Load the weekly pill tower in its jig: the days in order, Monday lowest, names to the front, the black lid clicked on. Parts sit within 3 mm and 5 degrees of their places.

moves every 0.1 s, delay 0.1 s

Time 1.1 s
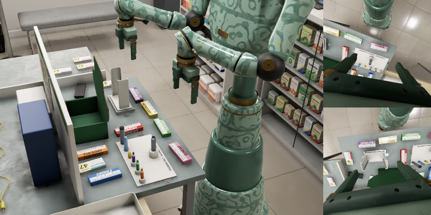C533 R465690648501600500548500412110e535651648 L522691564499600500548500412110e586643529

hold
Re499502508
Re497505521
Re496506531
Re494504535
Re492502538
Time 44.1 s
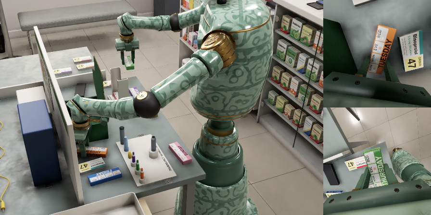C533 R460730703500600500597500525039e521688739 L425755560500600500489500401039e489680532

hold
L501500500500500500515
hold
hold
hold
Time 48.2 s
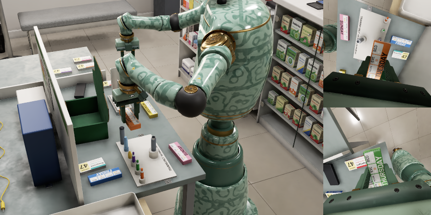C533 R460730703500600500597500525039e521688739 L476707552499600500404499473039e522655496

L521489537501542499500
L512492540501542499500
L504494543500541499500e458509524
L497496546500541500500
L493498547500541500500
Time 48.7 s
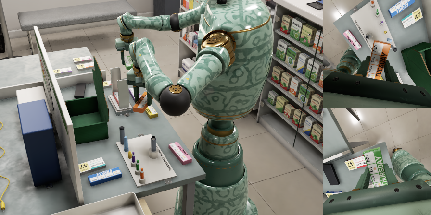C533 R460730703500600500597500525039e521688739 L484702573500600499412500548039e503659507

L490499548501541500500
L489499548501541500500
L489498547501540500500
L489498548501541500500
L487499548501541500500e477516549
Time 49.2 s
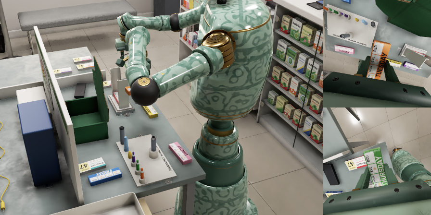C533 R460730703500600500597500525039e521688739 L478702599501600499470501595039e483665532

L485500547501541501500e481512548
L483500546501540501500e485507547
L481500546501540501500e488504546
L478501546501541500500e491504546
L474502545501541500500e494503546
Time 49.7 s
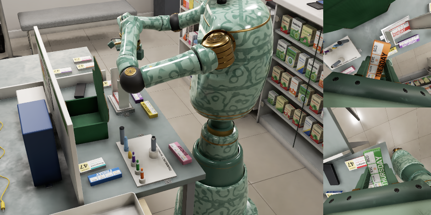C533 R460730703500600500597500525039e521688739 L470702624500600499545501589039e475668558

L471503543501539500500e498504545
L471504541502537501500e502506544
L477507533502530501500e504508537
L484512522501521501500e506512526
L490511511501511501500
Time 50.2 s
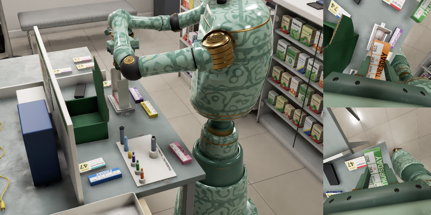C533 R460730703500600500597500525039e521688739 L456705646501600499592500540039e476671580

L495506503501504501500
hold
hold
hold
hold
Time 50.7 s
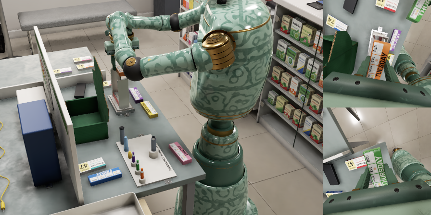C533 R460730703500600500597500525039e521688739 L455707647500600500593500537039e477673581

hold
L500500499
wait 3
L500500500
L499502501
L499504502
L499505502
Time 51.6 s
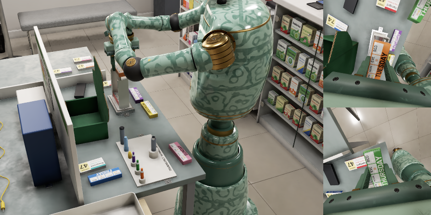C533 R460730703500600500597500525039e521688739 L454708648500600500593500537039e477674582

L498504502
L498504502
L499505502
L500505501
L500505500
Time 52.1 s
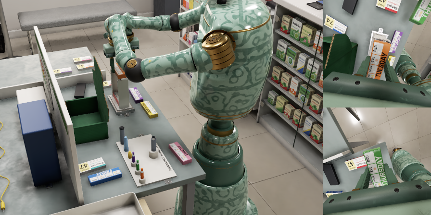C533 R460730703500600500597500525039e521688739 L453711649500600500593500537039e478676583

L501505500
L501505500
L500505500
L500504500
hold
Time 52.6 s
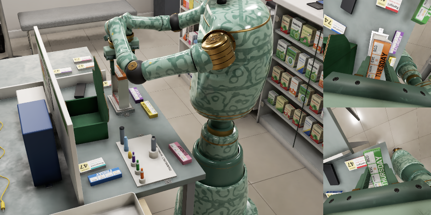C533 R460730703500600500597500525039e521688739 L453714649500600500593500537039e479678584

L501500499
hold
hold
hold
L500512500
L500525500
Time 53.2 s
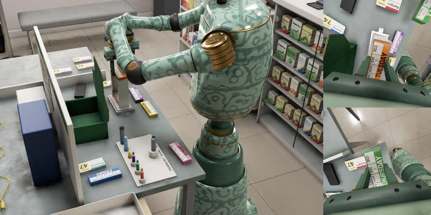C533 R460730703500600500597500525039e521688739 L453716649500600500593500537039e480679584

L501534500
L501537500
L501539500
L501539499
L501532499
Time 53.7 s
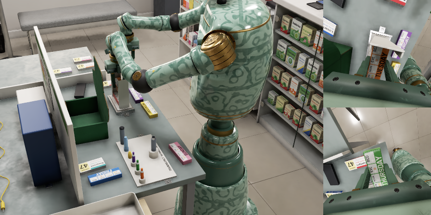C533 R460730703500600500597500525039e521688739 L453734649500600500593500537039e486691585

L501524500
L500516500
L500510500
L500504500500500500500
hold
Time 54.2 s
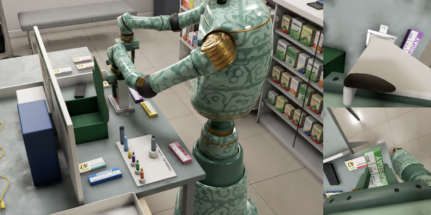C533 R460729703500600500597500525039e521688739 L453744649500600501593500537039e488694585

hold
L500500500500500500500
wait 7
L500500500500500500531
hold
hold
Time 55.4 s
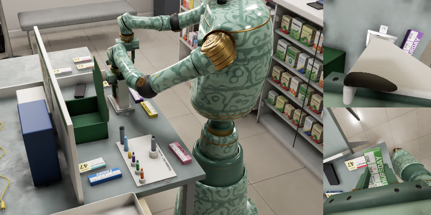C533 R460730703500600500597500525039e521688739 L453744649500600501593500537066e488694585

hold
hold
L501498499
L501496499499500500500
L501488499
L500477499
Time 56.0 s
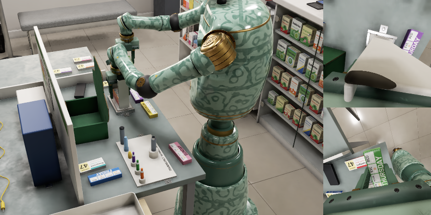C533 R460730703500600500597500525039e521688739 L453743649500600500593500537070e488693585

L500463499
L500451500
L501443501
L503440500
L512444496
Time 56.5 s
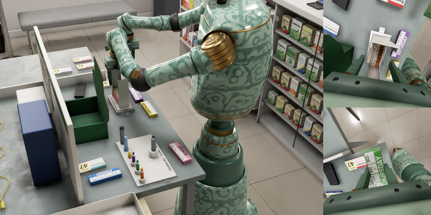C533 R460730703500600500597500525039e521688739 L453719649499600500593501537070e480680583

L524453492
L541473486500499499500
L553493482
L556511481499499499500
L552524483499499499500e504517483
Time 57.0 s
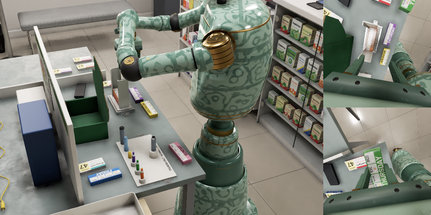C533 R460730703500600499597500525039e521688739 L472704642499600501593501538070e475670571

L540540487e511535488
L526552491e518546491
L514555496500499499500e523548494
L507550498e525543496
L503539499
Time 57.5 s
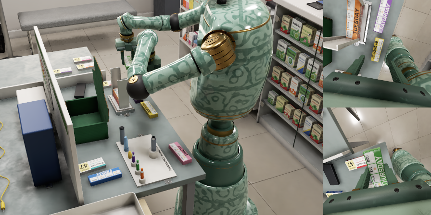C533 R460730703500600500597500525039e521688739 L487730637500600500592500539070e485692567

L501526499
L500513500
L500504500500500500500
hold
L501499500
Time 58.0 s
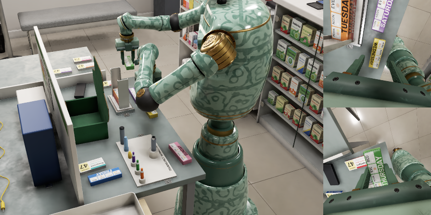C533 R460730703500600500597500525039e521688739 L487738637500600500592500539070e489697566

L501501500
L500511499
L500523498
L500531498
L501533499e521522499
L501527499e517518500
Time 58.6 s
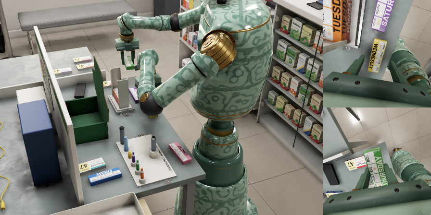C533 R460730703500600500597500525039e521688739 L487748637500600500592500539070e496705566

L501519500e511511500
L500509500e505505500
hold
hold
hold
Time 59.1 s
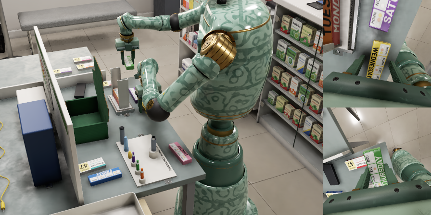C533 R460730703500600500597500525039e521688739 L487755637500600500592500539070e499708565

hold
L501500500500500500460
L501500500500500500460
L500500500500500500460
L500499500500500500490
L500499500500500500490
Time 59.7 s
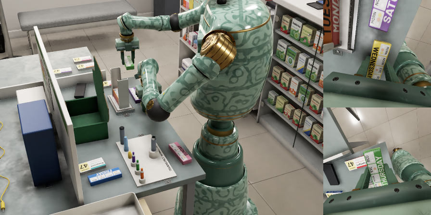C533 R460730703500600500597500525039e521688739 L487755637500600500592500539039e499708565

L500499500500500500490
hold
L501500500
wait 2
L500497500
L500489500
L500479500
L500467500
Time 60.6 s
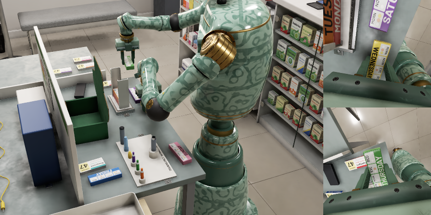C533 R460730703500600500597500525039e521688739 L487751637500600500592500539039e496706565

L500456500
L500446500
L500439499
L500435499e468446504
L499436500499497499500e473444505
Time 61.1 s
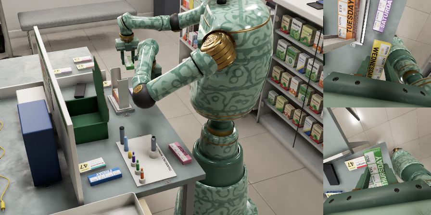C533 R460730703500600500597500525039e521688739 L487725637499600501592501539039e481685566

L495442502500486499500e478443504
L491454504500474500500e485450504
L487474504500465500500
L485491505500460500500
L485499505500458500500
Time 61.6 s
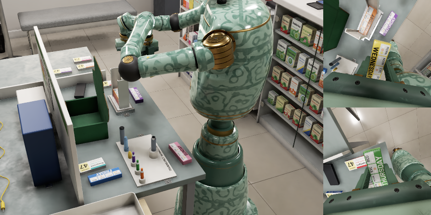C533 R460730703500600500597500525039e521688739 L481703639500600500562500578039e474663568

L485499506500458500500
L485499506500458500500e498488503
L485499505500459500500e499490503
L485500505500459500500
L485499506500459501500
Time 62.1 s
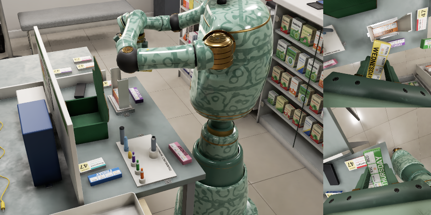C533 R460730703500600500597500525039e521688739 L473703642501600500489500599039e473655569

L485499506500458501500
L485499505500458500500
L485500505500458500500
L485499505500458501500
L485499506500459501500
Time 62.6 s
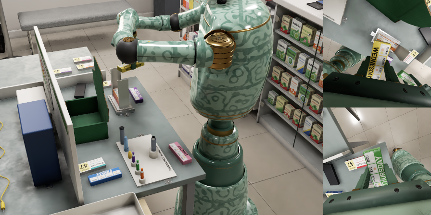C533 R460730703500600500597500525039e521688739 L465703645500600500422500562039e473647573

L485499506500459500500
L485499505500459500500
L485500505500459500500
L486502505500461500500
L487504505500465501500
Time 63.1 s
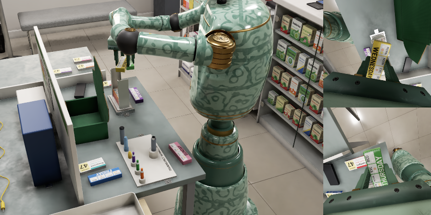C533 R460730703500600500597500525039e521688739 L456703648501600500400501491039e473642578

L491507503500473501500
L495509502500483500500
L498506501500492500500
hold
hold
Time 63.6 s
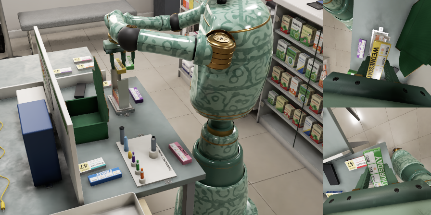C533 R460730703500600500597500525039e521688739 L453707649500600500407500463039e474642580

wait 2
L500500499
L501502498
L502503497
L502504497
L502504497
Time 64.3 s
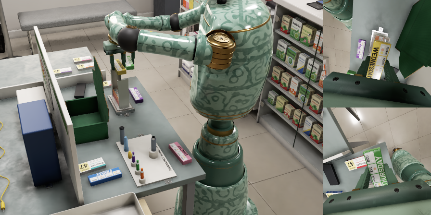C533 R460730703500600500597500525039e521688739 L454708648500600500407500463039e473642579

L502505497
L501505498
L501505498
L501504498
L501505499
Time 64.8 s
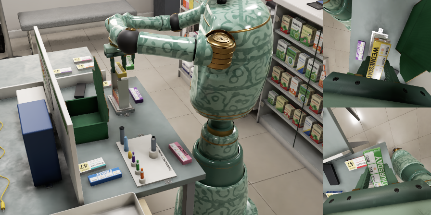C533 R460730703500600500597500525039e521688739 L454711647500600500407500464039e473644578

L501505499
L501505500
L501505500
L501505500
L500503499
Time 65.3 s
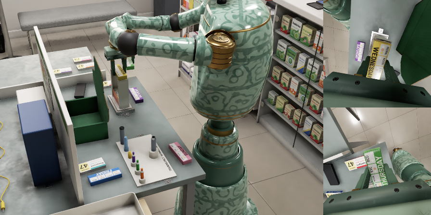C533 R460730703500600500597500525039e521688739 L454714647500600500407500463039e473646578

hold
hold
L501499500
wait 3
L501499500
hold
hold
L501509500
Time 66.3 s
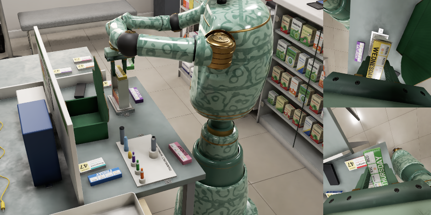C533 R460730703500600500597500525039e521688739 L454714647500600500407500463039e473646578

L501520500
L501529500
L500532500
L501533500
L501532500
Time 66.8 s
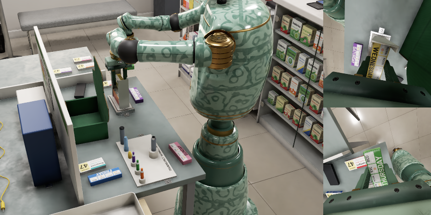C533 R460730703500600500597500525039e521688739 L454731647500600499407500464039e473656580

L501527500
L501519499
L500513500
L500508500
L501504500
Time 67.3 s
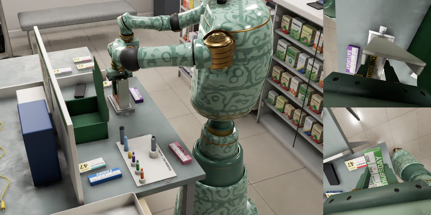C533 R460730703500600500597500525039e521688739 L454739647500600500407500464039e474662581

hold
hold
L501500499500501500515
hold
hold
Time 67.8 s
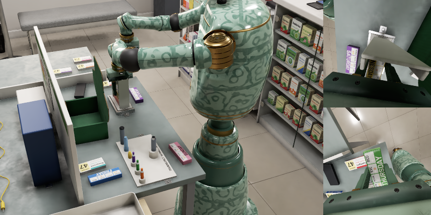C533 R460730703500600500597500525039e521688739 L454739647499600500407500464054e474663580

hold
L500498500
L500496500
L500490500
L500481500
L500468500
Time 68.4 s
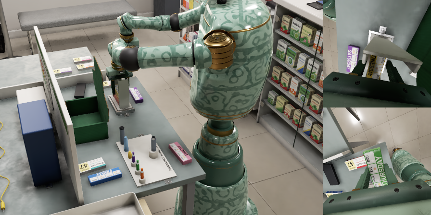C533 R460730703500600500597500525039e521688739 L454735647500600500407500464054e474660580

L500454500
L501443499
L502438497500499499500
L508450485500494499500
L518473465499486500500
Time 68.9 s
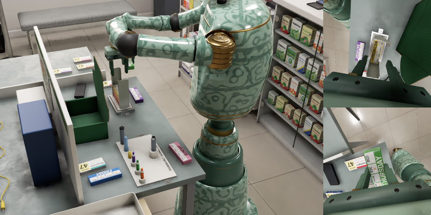C533 R460730703500600499597500525039e521688739 L457706643499600501409500458054e473642574

R500493499 L525494448499481500500
R500482499 L528506442500479499500
R500468496 L529510441500479499500
R500456491 L529511441499479499500
R499453478500499500500 L526511441499478499500
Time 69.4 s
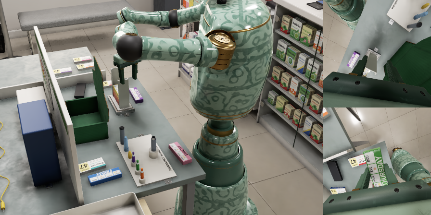C533 R460717701500600500597500525039e518680741 L469709615499600500428500430054e477636545

R497459462500498500500 L522512440500477499500
R495472449501497500500e469480475 L516513438500477499500
R494485442500496500500e469490465 L510513436499477499500
R494495439500496500500e472496460 L503513436499476499500
R494499439500496500500e475498456 L496512437499476500500
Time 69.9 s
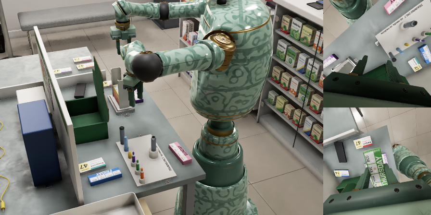C533 R457705671500600501595499531039e502670727 L475716579500600501468501405054e494640515

R495501441499496500500e479500455 L490513437499476500500
R495503445499497501500e483502456 L483513438499477499500
R496506455499498501500e489505462 L477513440499478499500
R497509469500498500500 L473512443499478500500
R498508483 L471512444499478500500
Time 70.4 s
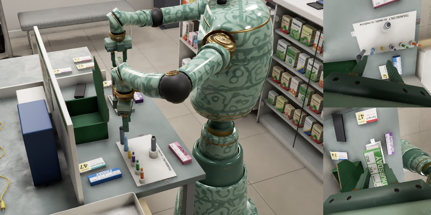C533 R454708647501600501593499536039e494670706 L464723548500600501509501400054e513646500

R500505493 L470514444499478500500
R500501499 L471518447499480501500
L474523452499482501500
L481526464499487501500
L489526479499492501500
